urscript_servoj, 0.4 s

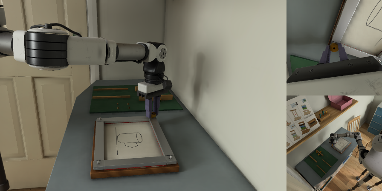R joints 53 92 -97 94 -88 83 98, 779 -53 51, 0 1 -100, -83 -55 -1, 25. Torso joints 624. Base. Camera 610 -831 402, 16 93 -34, 99 -16 2
servoj([0.9176, 1.6137, -1.6882, 1.6414, -1.5298, 1.4443, 1.7058])
rq_move(197)
set_torso([0.624])
set_base([0.000, 0.000, 0.0000])

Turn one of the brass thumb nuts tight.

servoj([0.9149, 1.6341, -1.7002, 1.6400, -1.5118, 1.4391, 2.6853])
rq_move(171)
set_torso([0.621])
set_base([0.000, 0.000, -0.0001])
